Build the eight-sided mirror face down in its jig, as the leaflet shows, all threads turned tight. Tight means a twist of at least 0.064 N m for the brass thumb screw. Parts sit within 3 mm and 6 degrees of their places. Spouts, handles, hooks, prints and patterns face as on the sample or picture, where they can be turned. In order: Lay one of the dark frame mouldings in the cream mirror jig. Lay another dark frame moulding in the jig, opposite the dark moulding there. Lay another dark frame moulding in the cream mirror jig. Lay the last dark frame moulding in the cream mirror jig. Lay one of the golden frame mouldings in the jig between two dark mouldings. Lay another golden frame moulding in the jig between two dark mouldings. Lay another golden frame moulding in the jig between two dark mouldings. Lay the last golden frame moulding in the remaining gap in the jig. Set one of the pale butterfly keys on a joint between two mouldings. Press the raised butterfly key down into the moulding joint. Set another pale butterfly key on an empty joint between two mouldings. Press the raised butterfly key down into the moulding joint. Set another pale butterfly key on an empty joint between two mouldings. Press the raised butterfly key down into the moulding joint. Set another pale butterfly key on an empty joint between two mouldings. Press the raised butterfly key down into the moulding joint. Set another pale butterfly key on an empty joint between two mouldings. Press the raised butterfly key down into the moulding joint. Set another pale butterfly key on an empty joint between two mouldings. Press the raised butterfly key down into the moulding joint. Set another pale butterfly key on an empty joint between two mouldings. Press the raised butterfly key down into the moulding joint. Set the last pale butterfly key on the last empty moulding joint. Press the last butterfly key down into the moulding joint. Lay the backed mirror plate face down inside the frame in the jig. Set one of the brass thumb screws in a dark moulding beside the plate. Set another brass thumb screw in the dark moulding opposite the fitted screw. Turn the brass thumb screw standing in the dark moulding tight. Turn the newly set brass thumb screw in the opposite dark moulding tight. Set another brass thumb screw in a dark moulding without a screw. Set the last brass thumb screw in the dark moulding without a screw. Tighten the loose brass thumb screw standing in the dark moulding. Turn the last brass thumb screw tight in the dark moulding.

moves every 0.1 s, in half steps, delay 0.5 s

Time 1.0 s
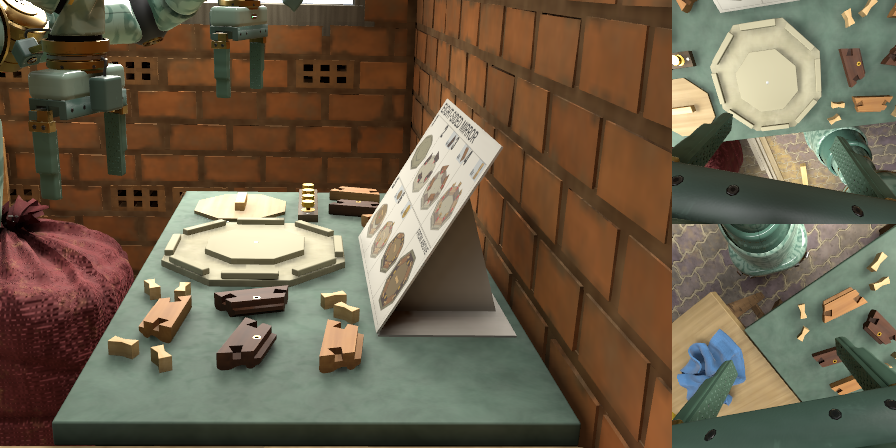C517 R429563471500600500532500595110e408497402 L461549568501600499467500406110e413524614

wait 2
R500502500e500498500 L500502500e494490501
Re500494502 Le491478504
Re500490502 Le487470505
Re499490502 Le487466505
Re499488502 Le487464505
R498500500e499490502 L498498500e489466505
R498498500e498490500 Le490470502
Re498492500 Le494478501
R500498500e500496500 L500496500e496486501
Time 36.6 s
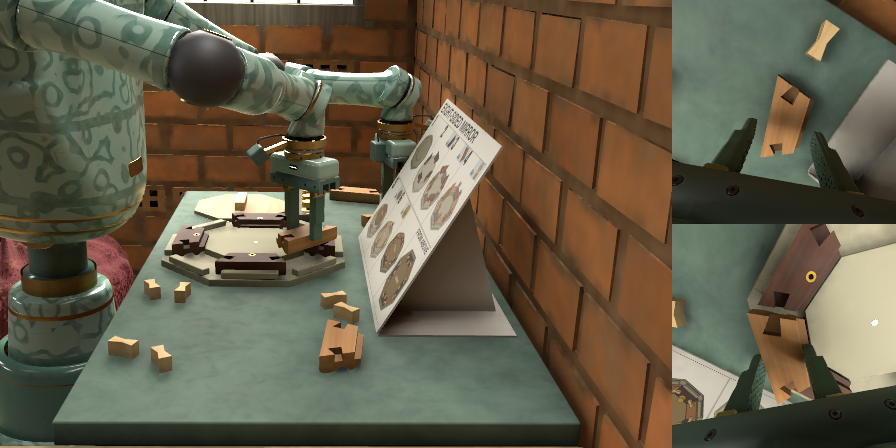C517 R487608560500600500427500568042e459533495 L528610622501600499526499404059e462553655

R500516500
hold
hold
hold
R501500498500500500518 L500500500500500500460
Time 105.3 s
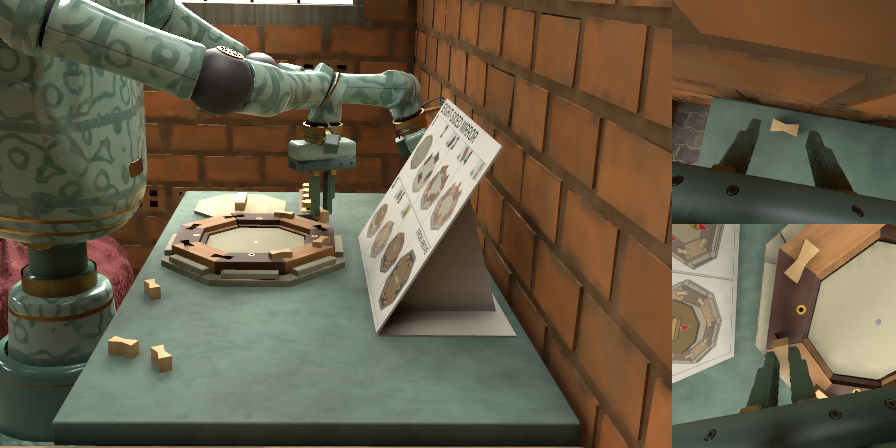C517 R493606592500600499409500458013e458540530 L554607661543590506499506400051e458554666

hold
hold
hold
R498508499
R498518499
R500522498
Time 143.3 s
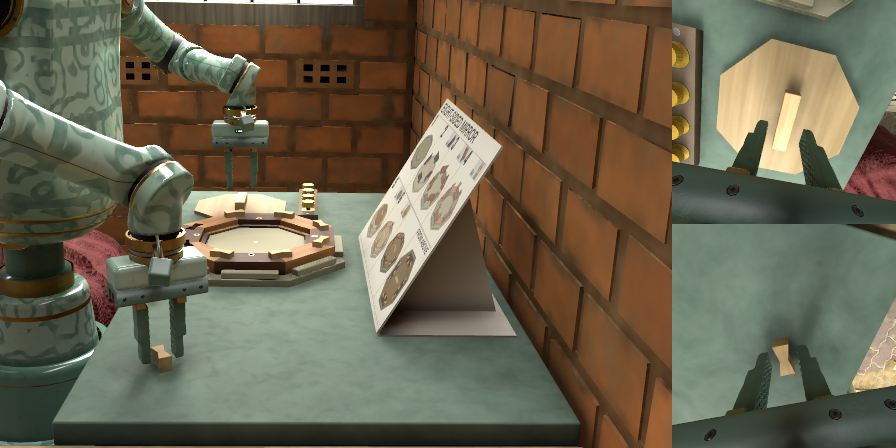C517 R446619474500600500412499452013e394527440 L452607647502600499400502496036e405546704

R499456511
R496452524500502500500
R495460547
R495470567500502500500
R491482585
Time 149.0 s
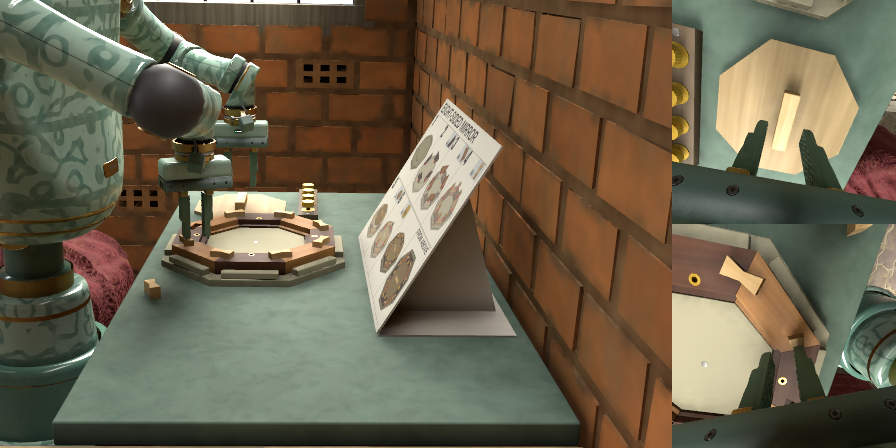C517 R442610569499600499409499458023e447543498 L452607647502600499400502496036e405547704

R500496500500500500508
R499490496
R495486489
R491486473
R485490450
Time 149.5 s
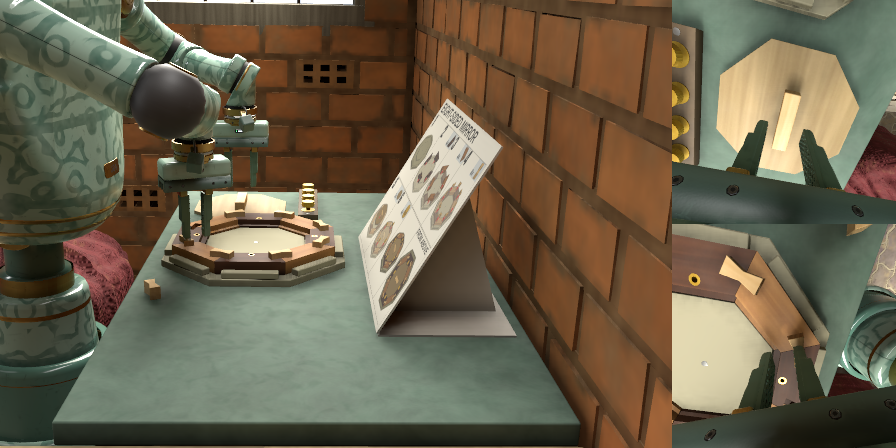C517 R442610569500600499409500458023e446543498 L452607647502600499400502496036e405546704

R482494428500498500500
R475496409e462496409
R472498398500498500500
R472504398500498500500
R474510406
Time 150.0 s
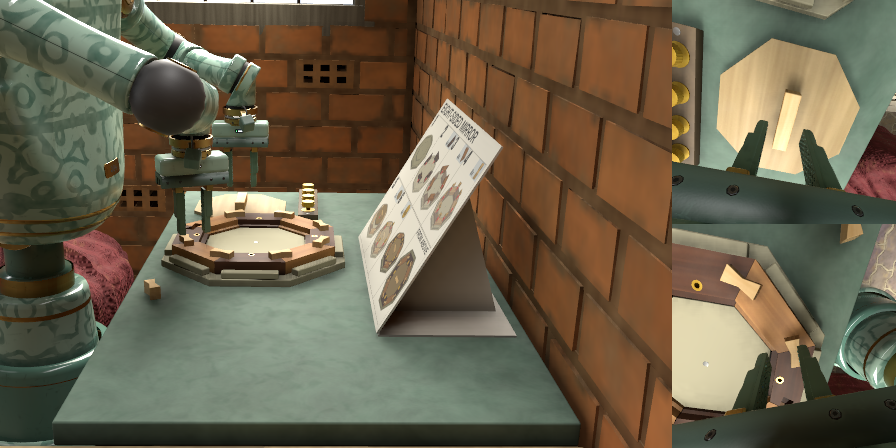C517 R440608566500600499409500458030e446540492 L452607647502600499400502496036e405546704

R476514424498498500500
R483514442
R492510469
hold
hold
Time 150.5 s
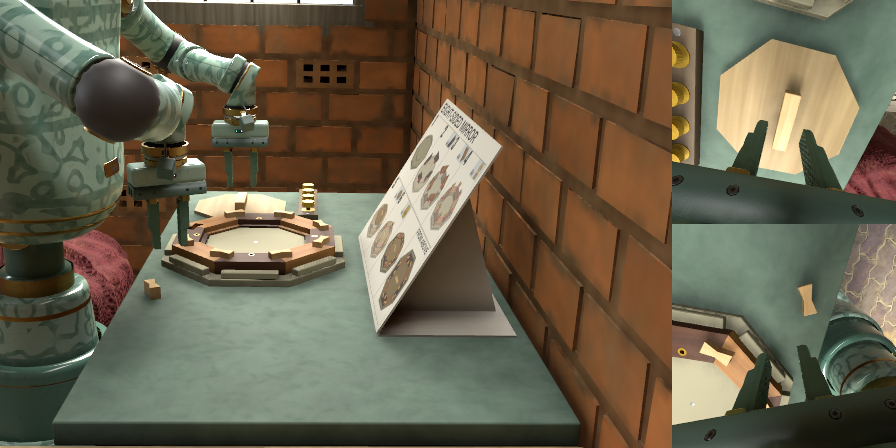C517 R434608541500600500410500456030e432538467 L452607647502600499400502496036e405546704

hold
R500514500
R500530502
R499536502
R500532502
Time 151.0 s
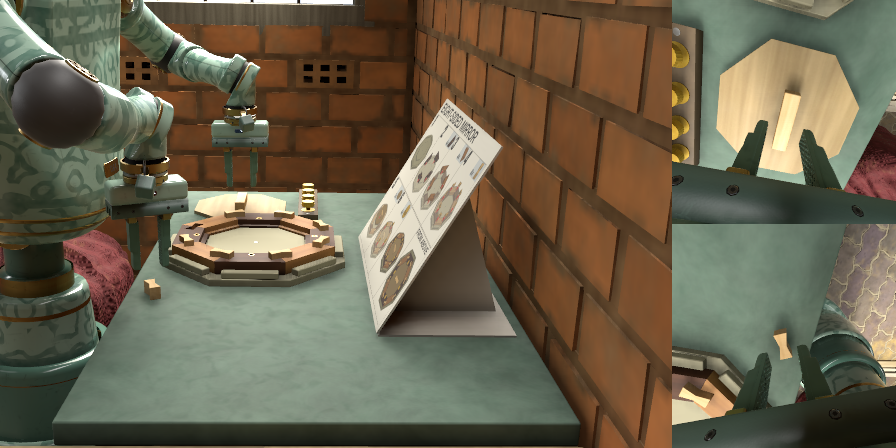C517 R431610531500600499410500456030e426538460 L452607647502600499400502496036e405546704

R500524500
R500516500
R500508500
hold
hold
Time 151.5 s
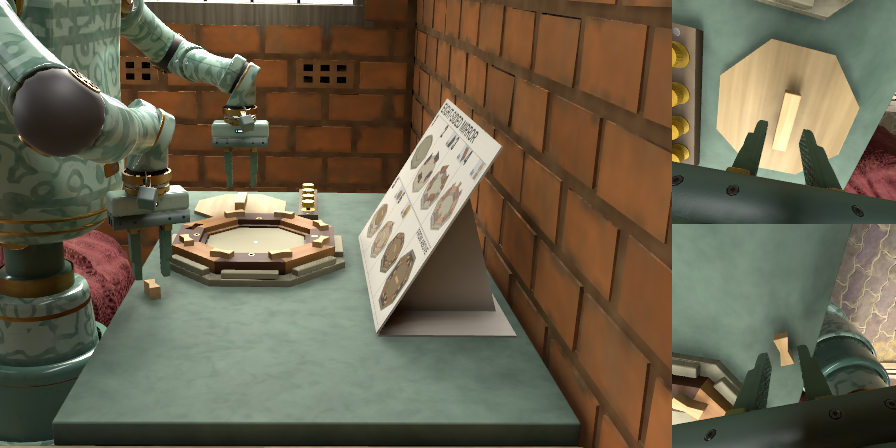C517 R431616531500600499410500456030e425542462 L452607647502600499400502496036e405546704

hold
R500498500500500500470
hold
hold
hold
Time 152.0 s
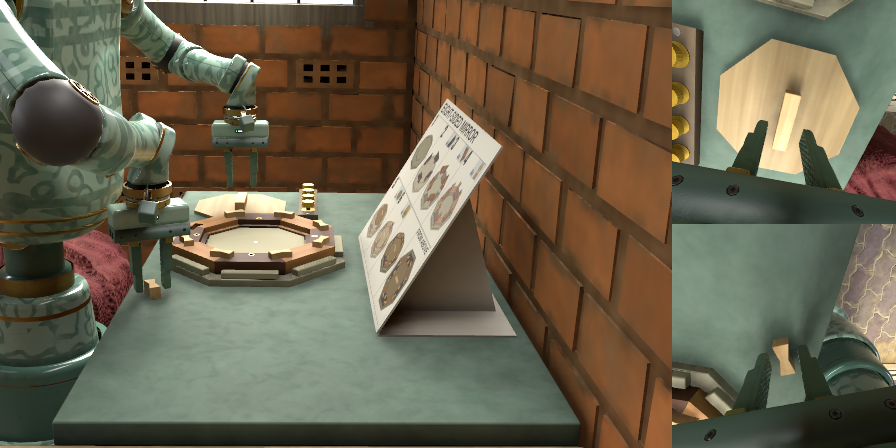C517 R431619531500600499410500455030e424543462 L452607647502600499400502496036e405546704

R500492500
R500476500
R499462504500504500500
R500454516500512500500
R503452534500522500500
R504454557500530500500
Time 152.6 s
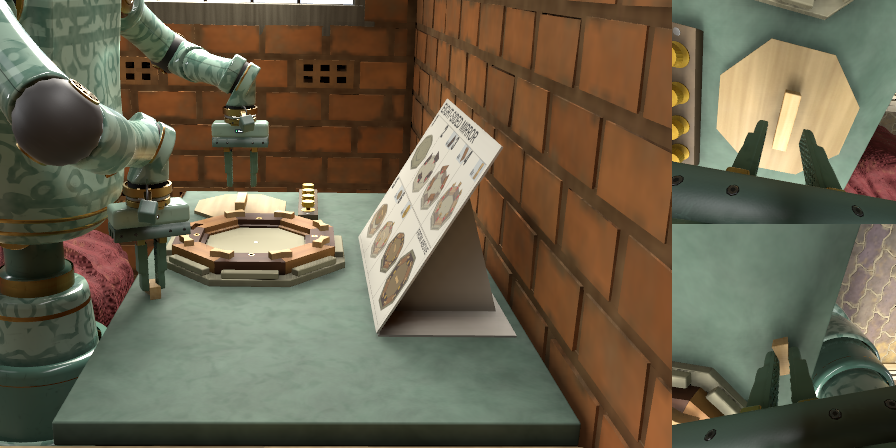C517 R431618531500600499410500455013e425543462 L452607647502600499400502496036e405546704

R507464577500534502500
R509478593500534502500
R509488601500536500500
R510496605500536500500
R511500607500534500500e537512610
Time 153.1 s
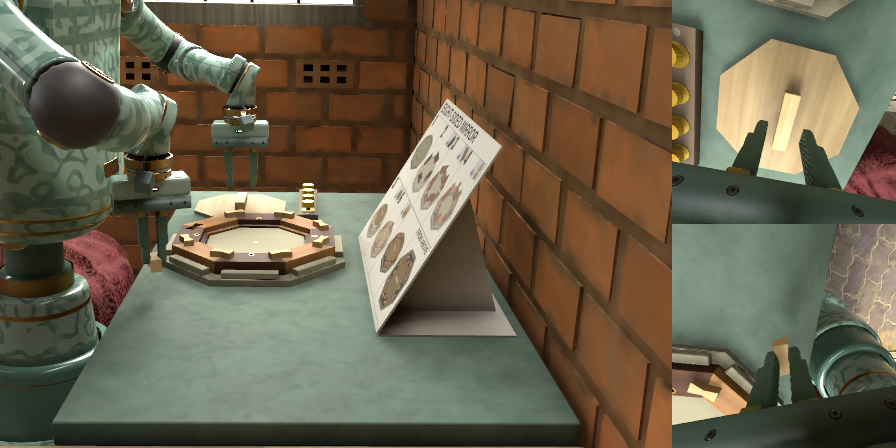C517 R432607538500600499405500469013e432538467 L452607647502600499400502496036e405546704

R511500607502534500500
R508502605502536500500
R509506599502536500500
R509508584502534500500
R508510564501528498500
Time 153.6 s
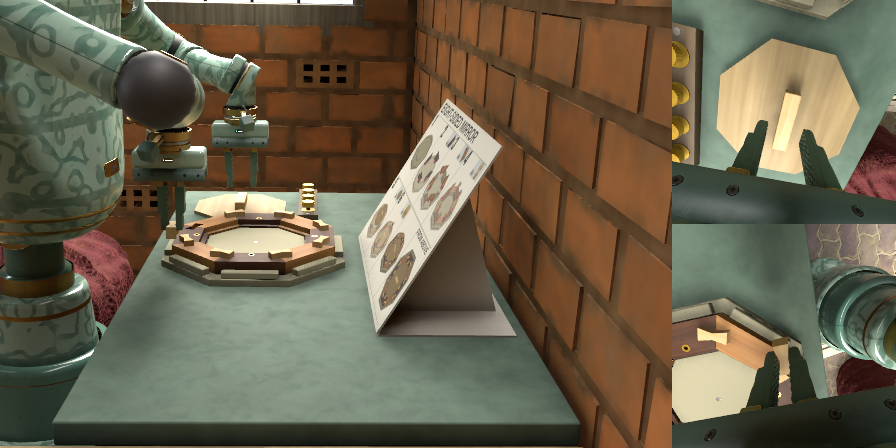C517 R435604565500600498400500501013e447539494 L452607647502600499400502496036e405546704

R504508540501520498500
R500506516
hold
hold
hold
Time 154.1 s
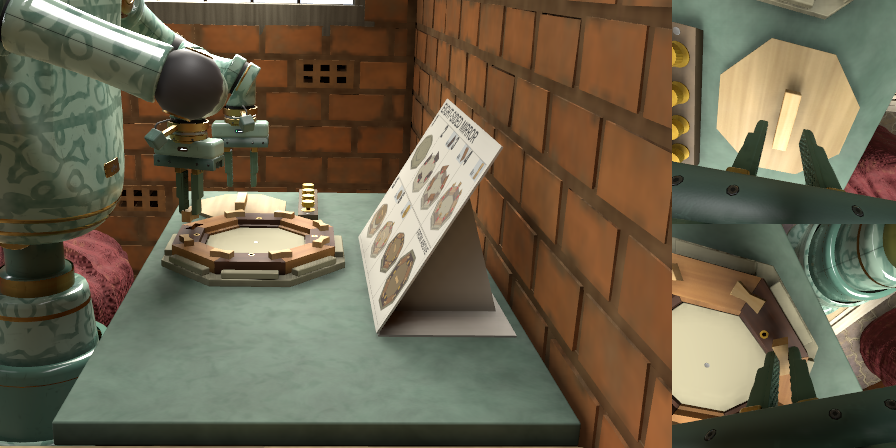C517 R437606589500600499405500531013e450540518 L452607647502600499400502496036e405546704

R500498500
R500500500
R500508500e496514499
R500518500
R502520500
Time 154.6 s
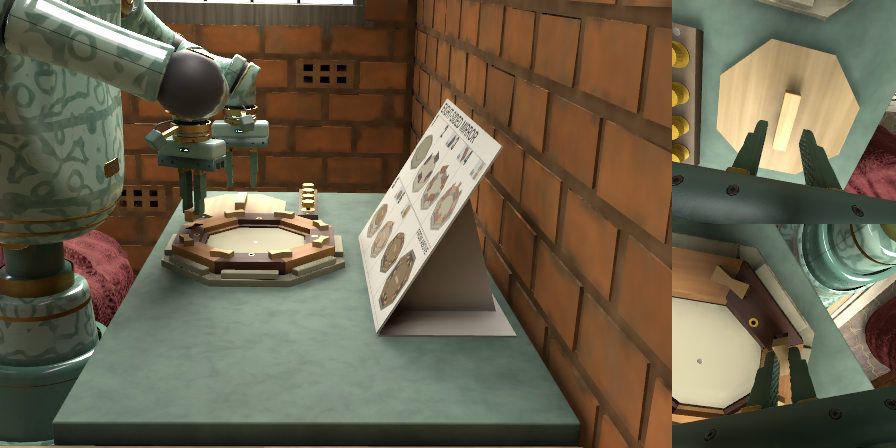C517 R437606591500600499406501535013e449540520 L452607647502600499400502496036e405546704

R500518500
R498514500
R498512500
R500508500
hold
hold
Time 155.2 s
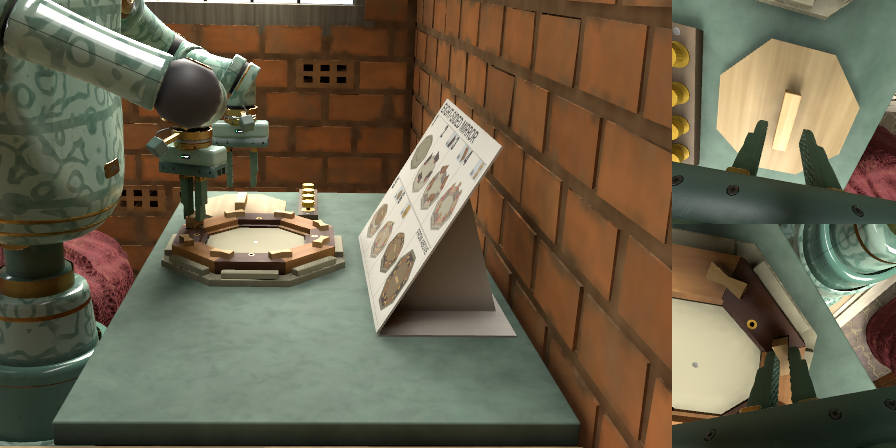C517 R437610591500600499406501535013e448543520 L452607647502600499400502496036e405546704

R500504498500502500510
R500502498
R500498500
R500494500 L498502500
R500484500 L496518501
R502476500 L494534501
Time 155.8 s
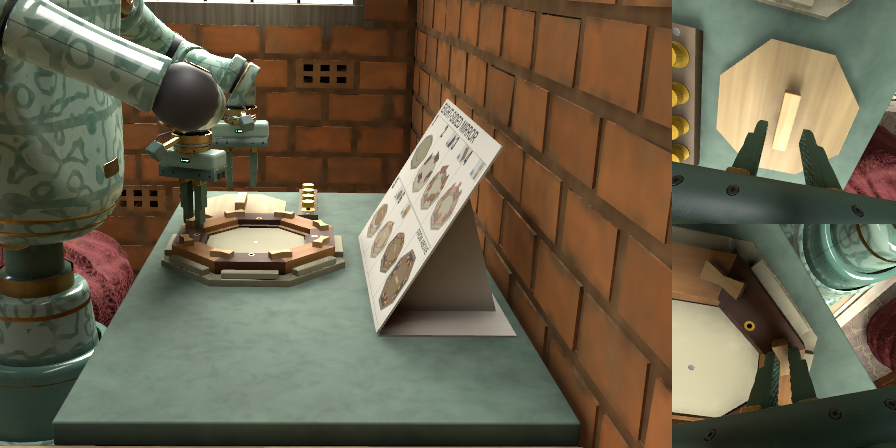C517 R437611591500600499406501535017e448544520 L452607647502600499400502496036e405547704

R513482495 L496538501
R524492488 L498534500
R518504491 L498524500
R507514496 L500516500
R500522500 L500508500500500500500
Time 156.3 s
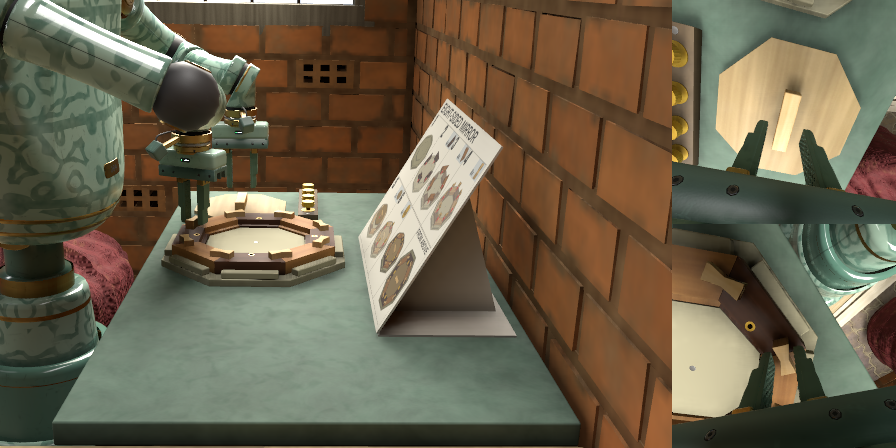C517 R437609591500600499406501535023e448542520 L452610647502600499400502496036e404548703

R500524498
R500528498
R500528498
R500528498
R500526498498500499500
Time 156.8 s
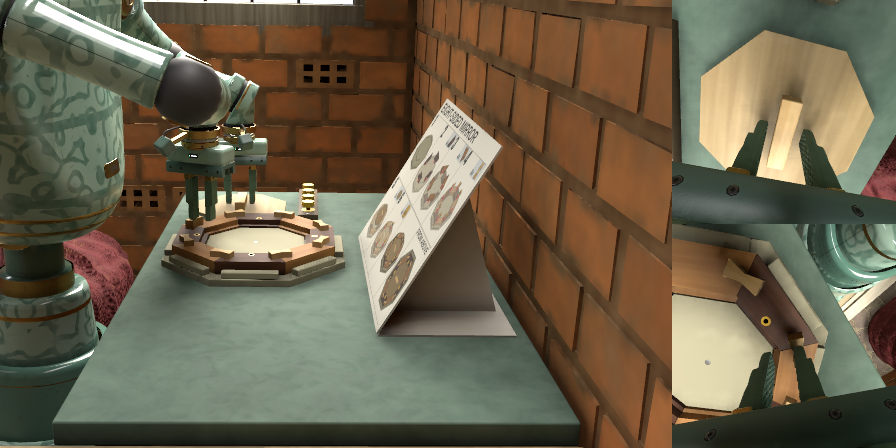C517 R441609589500600500406500535023e448543518 L451617648502600499400502496036e403551702

R500516498
R500504498
R500502498
hold
hold
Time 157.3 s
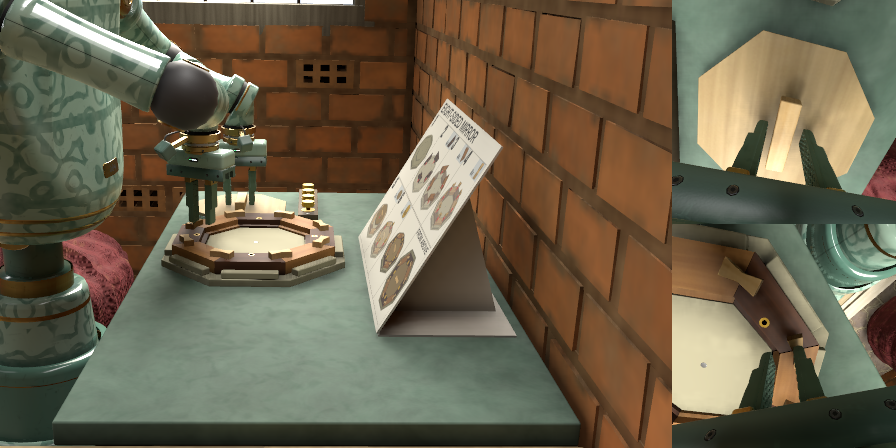C517 R441610589499600500406499535022e448543518 L451617647502600499400502496036e403551702

hold
L500500500500500500463
hold
hold
hold
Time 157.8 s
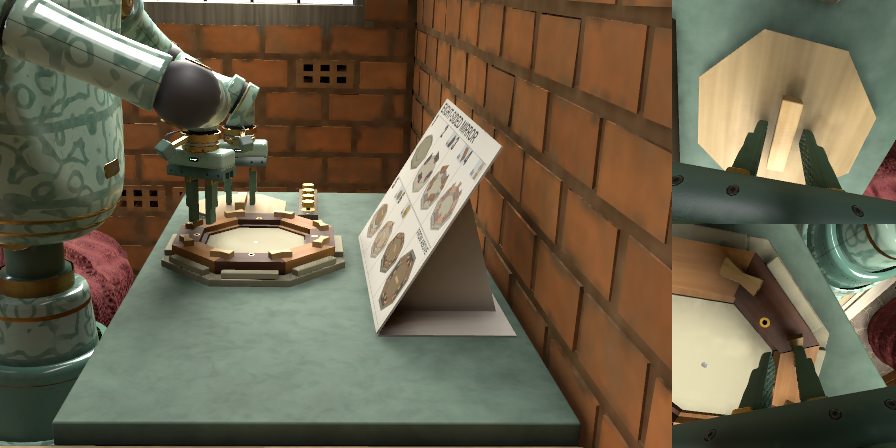C517 R441610589500600500406500535023e448543518 L451617648502600499400502496036e403551702

R500500498 L498496499
R500496498 L498484499
R499488496 L500468498
R501484487500494500500 L503454495
R506486474500488500500 L505446486
R510488452500480500500 L506448474
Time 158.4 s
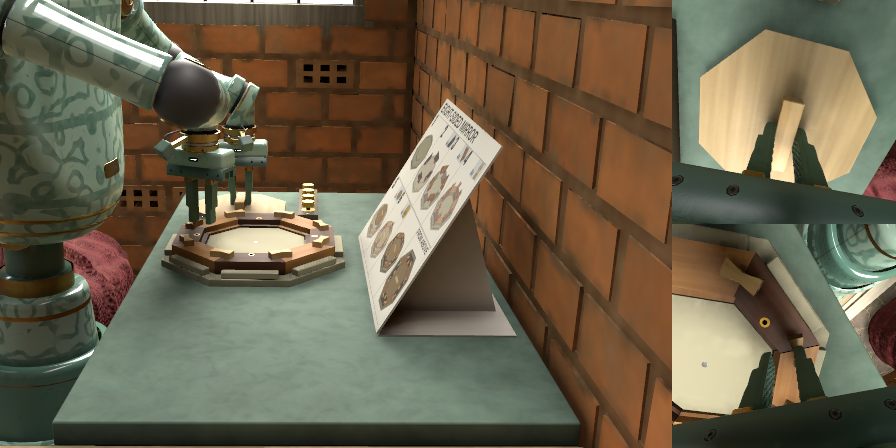C517 R441610589500600500406500535023e448543518 L451617648502600499400502496020e403551702

R517492431500476500500e496498429 L507456463
R521496412500476500500e487500410 L508470452
R524498399500476500500e480496400 L511480446
R526498392500476500500e475492393 L512490441
R525500390500476500500e467492395 L512496441498500500500
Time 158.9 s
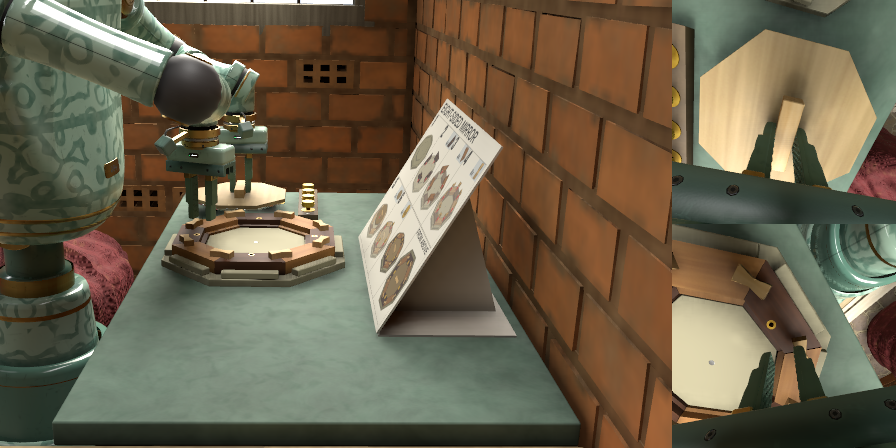C517 R442607585500600499404500530023e449540512 L452608646502600499400502496020e407548703

R525500390500476500500e460490399 L512498441
R525498390498476499500e452486403 L512498441
R525500390498476499500 L512498441
R525500390500476500500 L510498442
R525500395500474500500 L510498442
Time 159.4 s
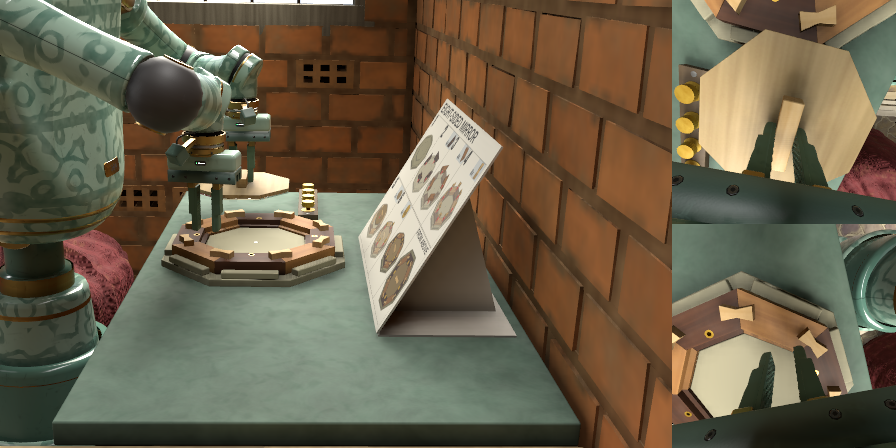C517 R448606561500600500400500507023e443539486 L454602633501600499400501496020e417556694

R523500405500474500500 L512496441e536518447
R518500425498478500500 L512496441
R513500445498476499500 L510498444
R507498471500444498500 L512498443
R502498491500408500500 L512496443
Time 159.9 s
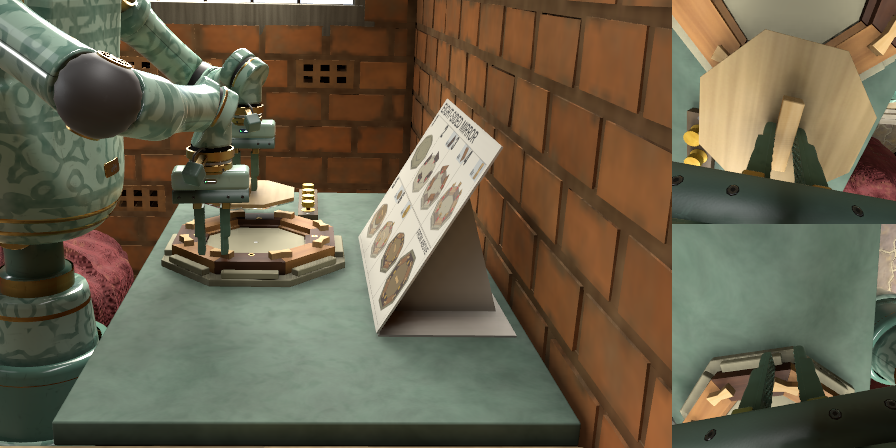C517 R455606531500600500401500485023e429536462 L458602617501600499400501497020e428562681

R500500498498390500500 L512496441
R498500500498386499500 L510498442e525508444
R498500500500386498500 L510498442e520508443
R498498500500386500500 L510496444e520504443
R500498500500386500500 L511496446
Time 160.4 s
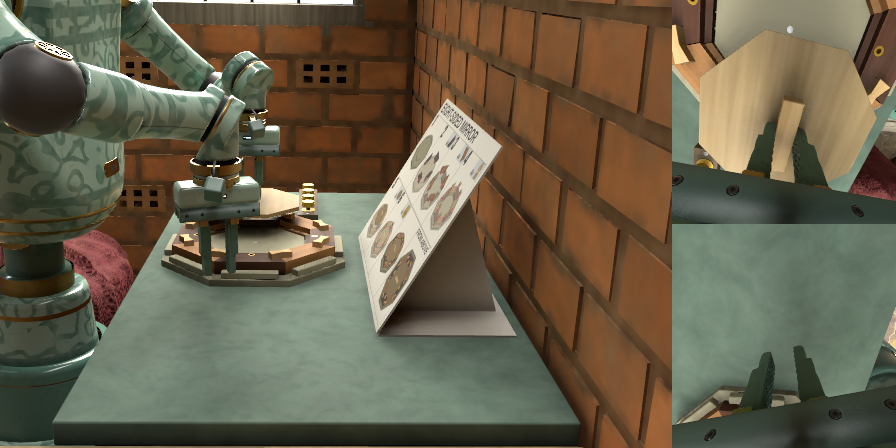C517 R459606516500600500413501450023e422534455 L461602602501600499400501496020e437565668

R500500500500386500500 L508498452
R500500500500386498500 L508498461
R498498500500394498500 L505498472
R498498500500432500500 L502498485
L499496494
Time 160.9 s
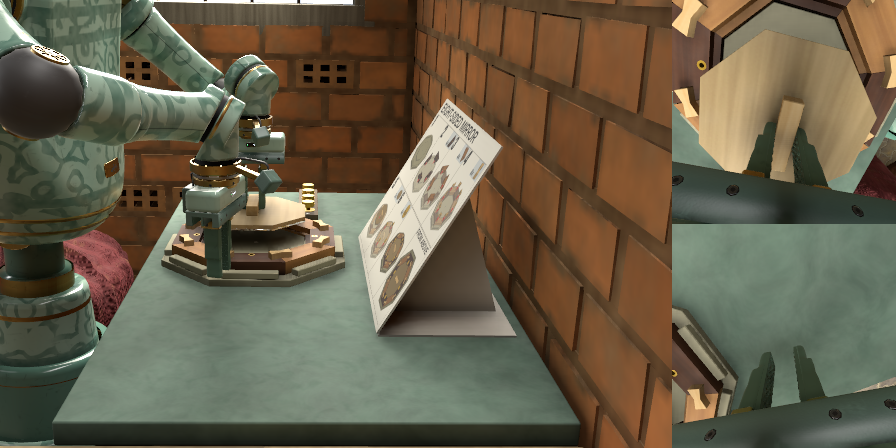C517 R459606516500600500499500400023e422535455 L464602586501600499400501497020e443566653

hold
hold
L499512502500502502500
L499524502
L499526502e478522495
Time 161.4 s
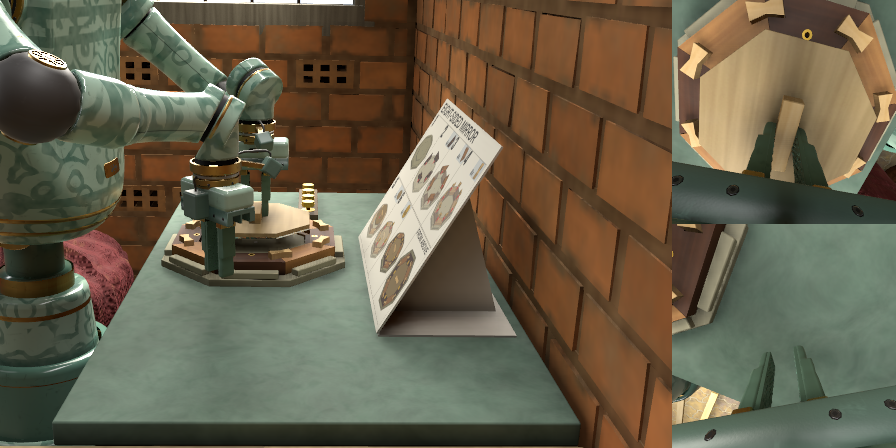C517 R459606516500600500572500431023e421536455 L466602578501600499400501497020e445566647

L498520500
L498516500
L498512500
L498510500
L498508500
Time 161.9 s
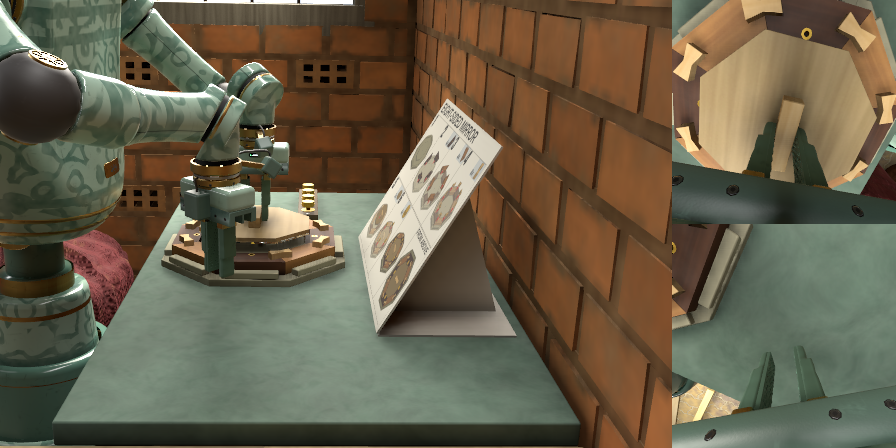C517 R459606516500600500572500431023e421536455 L465606579500600499400500498020e442569646

L500504500
hold
hold
L500500500500500500522
hold
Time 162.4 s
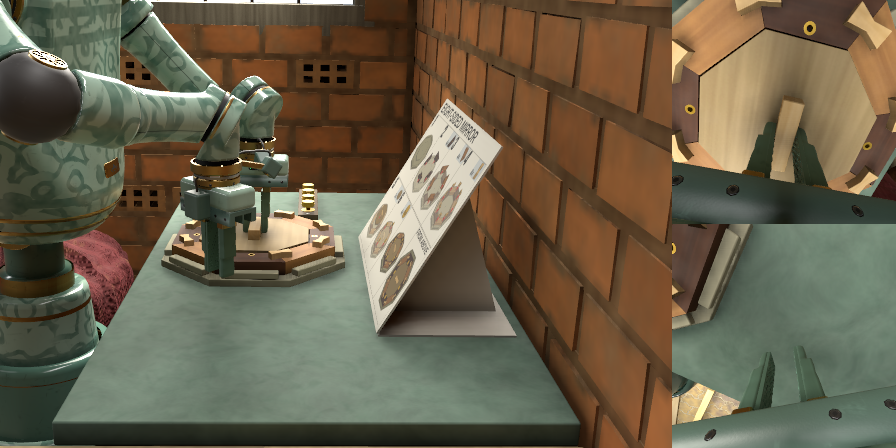C517 R459606516500600500572500431023e421536455 L465610579500600499400500497020e440571646

L498498500
L498494500
L500486500
L500480502500498500500
L503476512500490500500
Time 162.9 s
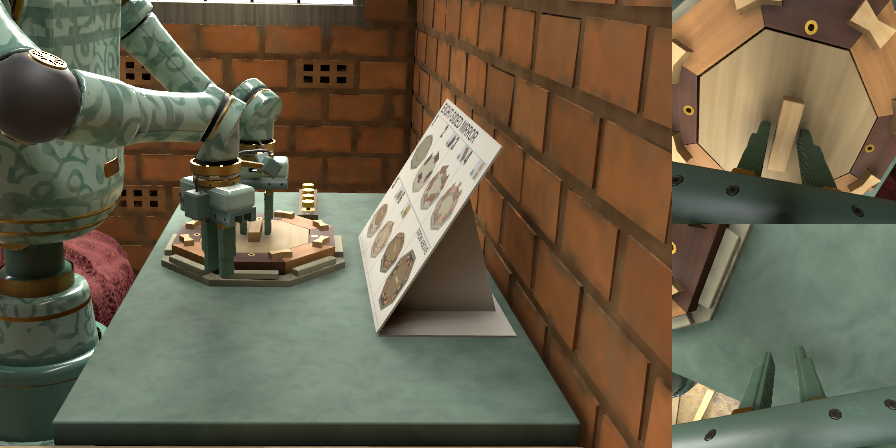C517 R459606516500600500572500431023e421536455 L466610579501600499400501497042e440571646

L508476523500482500500
L516480545500472500500
L523486564500466500500e497488552
L530492583500462500500e488490565
L533496595500462500500e481486571
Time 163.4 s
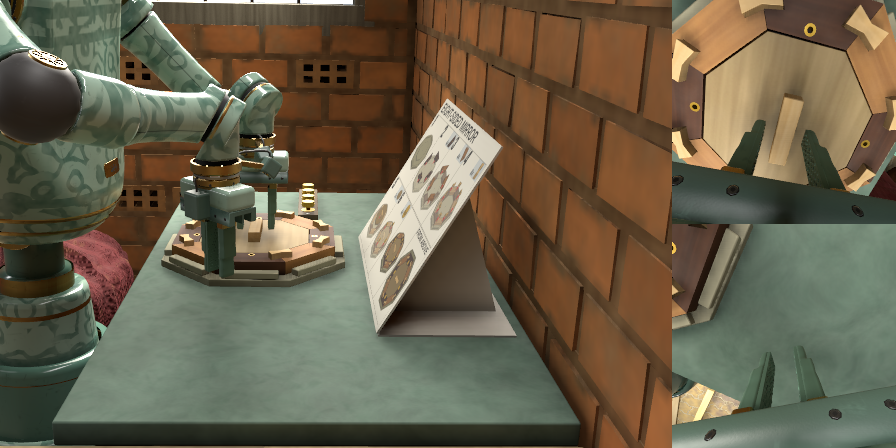C517 R459606516500600500572500431023e421536455 L466607580501600499400501495042e442569647

L535500603500462500500e478484574
L537500604500462500500e474482569
L537500604500462502500e473482563
L537500604500462500500e474480558
L533504597500462500500e474484550
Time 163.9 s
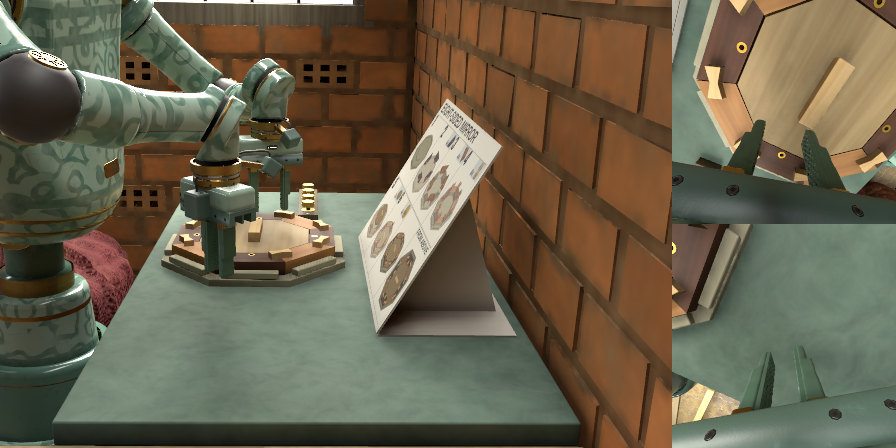C517 R459606516500600500572500431023e421536455 L472603597501600499406501465042e440565662

L531504589502464500500
L525504572502468500500
L517506551500474500500
L509504529500484500500
hold
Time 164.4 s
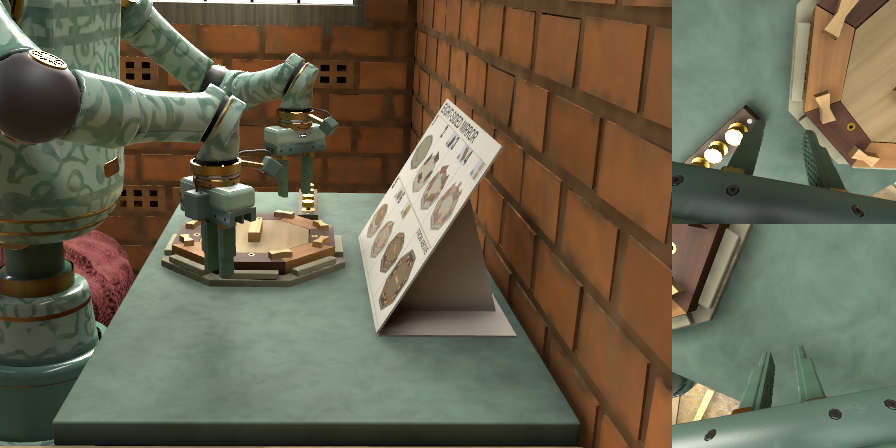C517 R459607516500600500572500431023e421536455 L482604624501600498424499435042e433561679

hold
hold
hold
L500512498
L500526498502500500500
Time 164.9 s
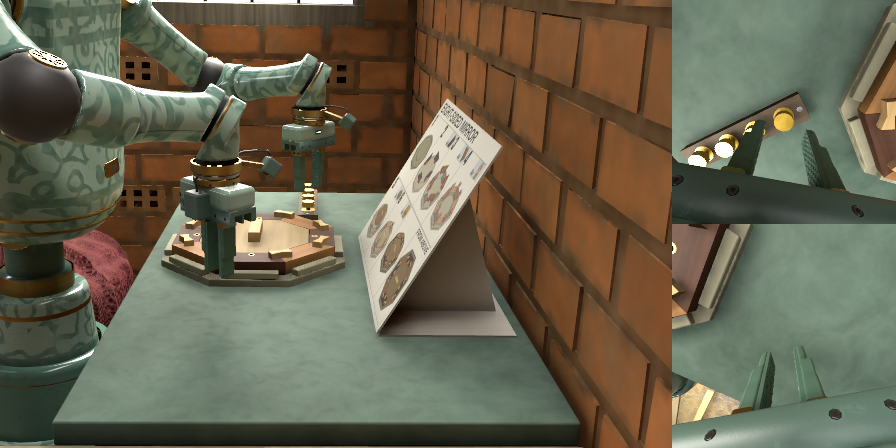C517 R459606516500600500572500431023e421536455 L486605636501600499439499421042e430558684

L500534498
L498532500
L498524500
L500514500
L500508500
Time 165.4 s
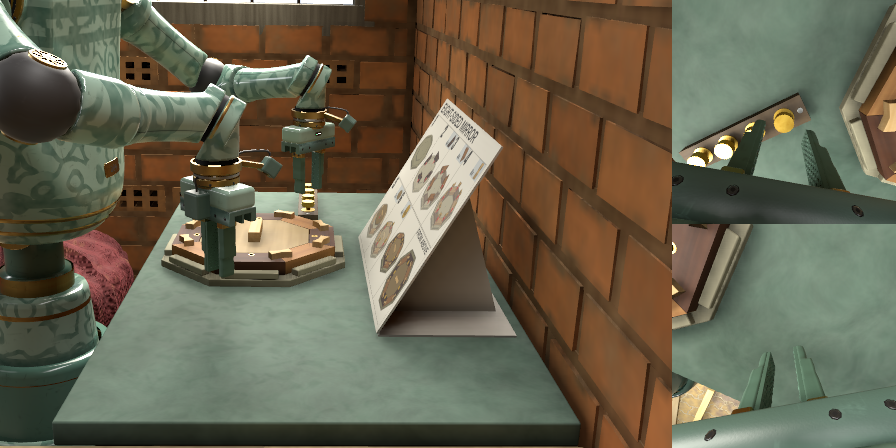C517 R459606516500600500572500431023e421536455 L486608636501600499438500421042e430560683

hold
hold
hold
L498498500500500500460
L498498500500500500460
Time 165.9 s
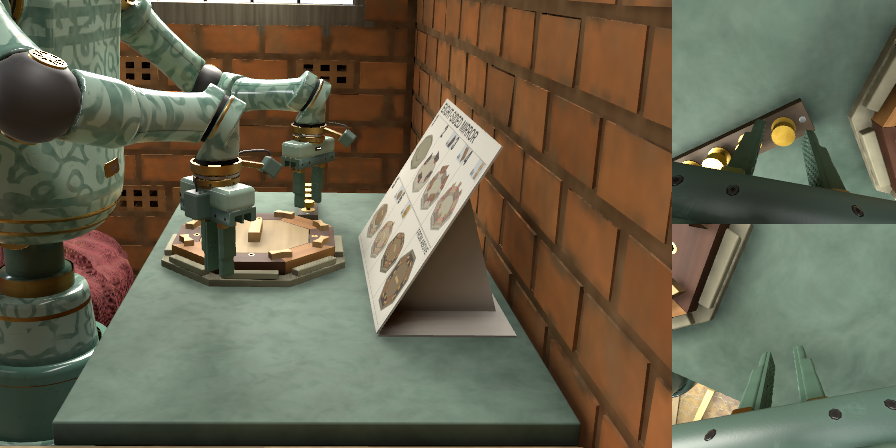C517 R459606516500600500572500431023e421536455 L487613636501600500438500421042e429562681

L500500500500500500469
L500500500
L500492500
L500476500e503496503
L499460494500496500500
L496452483500488500500
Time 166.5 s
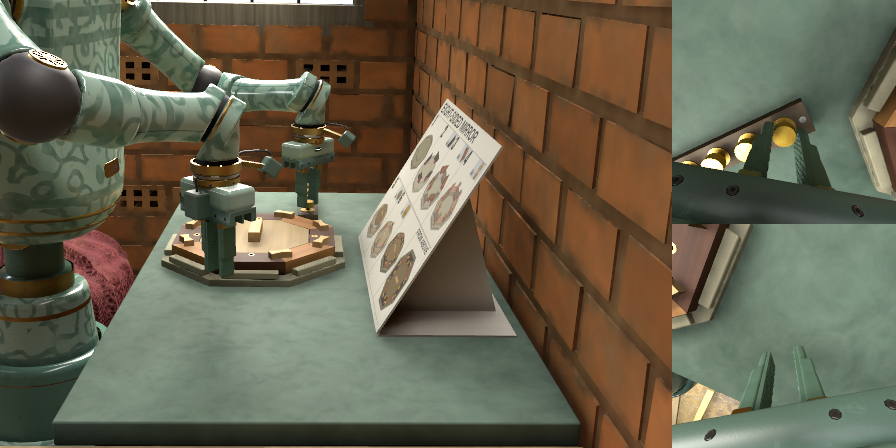C517 R459606516500600500572500431023e421536455 L486614636501600500438500421024e429562681

L491450463500478500500
L485454442500470500500
L482460422500466500500
L478468407498466500500
L476480397498464500500e544500445
L475492393498464500500e541506434
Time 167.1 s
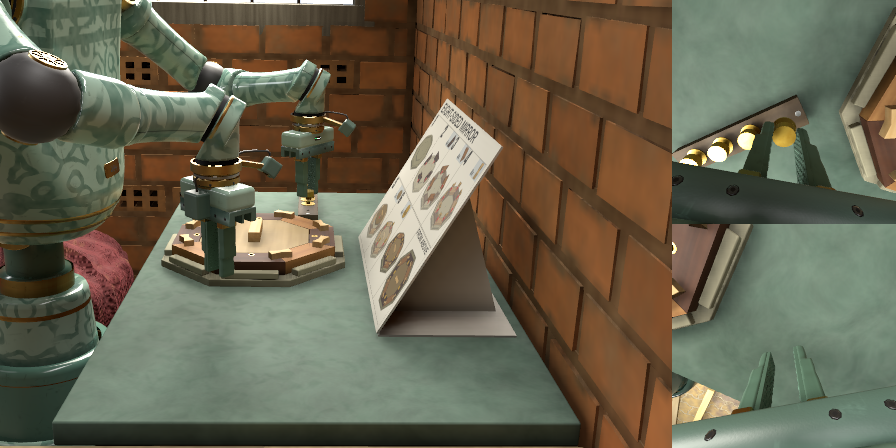C517 R459606516500600500572500431023e421536455 L486605633501600500443500418024e432559682

L473498393498464500500e539506428
L472498392498464500500e536504425
L472498392500464500500e533502419
L474498391500464500500e529500414
L474498391498464500500e525498413
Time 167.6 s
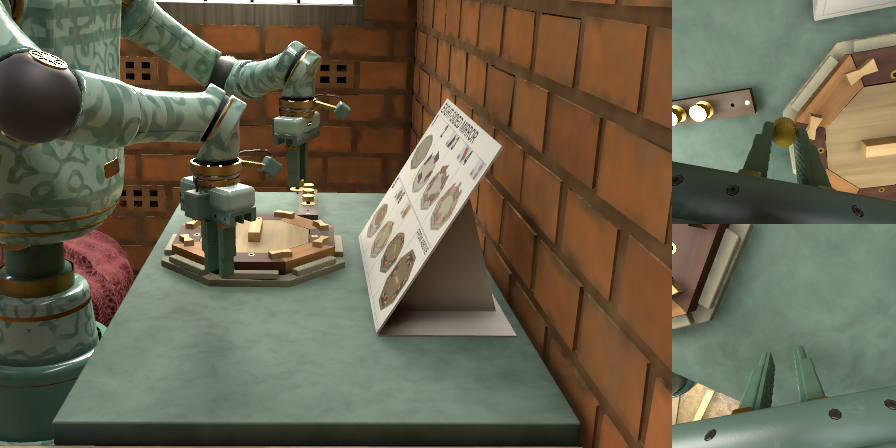C517 R459606516500600500572500431023e421536455 L480597611501600500471500404024e443557670

L472498392498464499500e520498410
L473500395498466499500e512496410
L475500401498466499500e507494414
L479498417498466500500e501494425
L484498436498470500500e497496441
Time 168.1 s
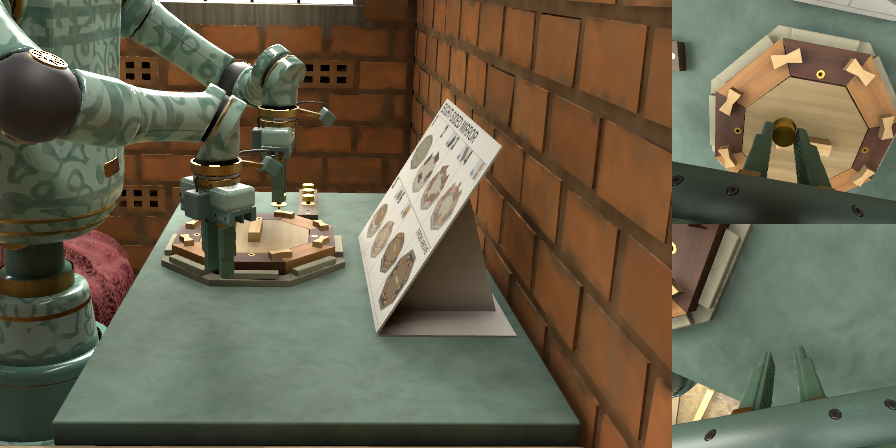C517 R459606516500600500572500431023e421536455 L473597582500600500503500400024e452557648

L490498459498480500500
L496498483
hold
hold
L500500500500498500500
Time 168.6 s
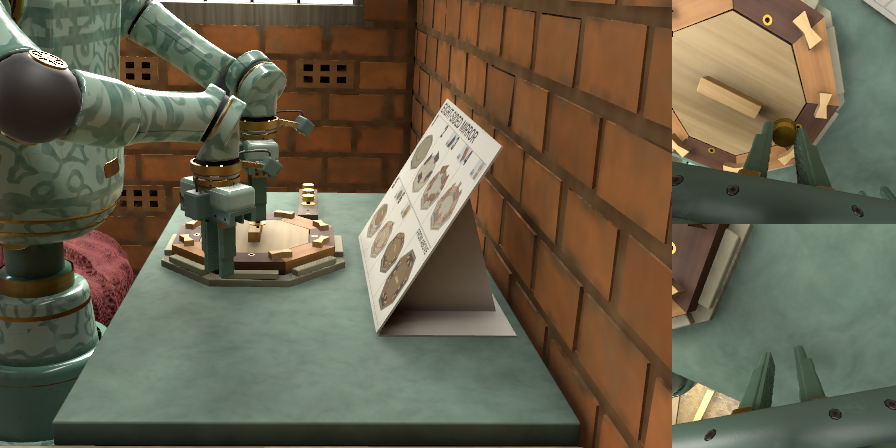C517 R459606516500600500572500431023e421536455 L467597557500600499534499406024e454556627

hold
hold
L498522500
L496542501
L496544501
